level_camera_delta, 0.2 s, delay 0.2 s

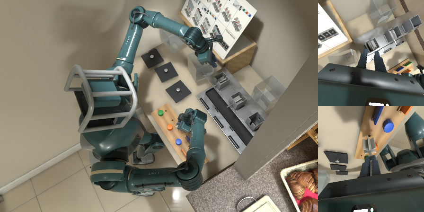R -27 1260 492, -42 88 24, -44 4 -90, 6. L 153 1056 711, 49 87 -8, -17 1 -99, 20. Base. Camera 1392, -10 90 42, 99 11 0

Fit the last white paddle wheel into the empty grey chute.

R539470487513490476494 L500500500 B500500500
